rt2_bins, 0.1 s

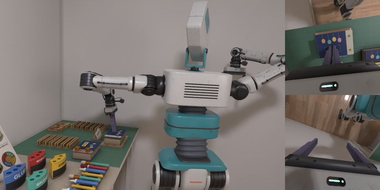R 285 -335 375, 0 0 -100, 0 100 0, 128. L 318 424 74, -4 -18 -98, -98 21 1, 5. Base. Camera -1027 360 561, 98 -8 -17, -7 -100 6

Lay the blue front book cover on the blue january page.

0 128 128 128 128 128 128 0 128 128 124 128 128 128 254 128 128 128
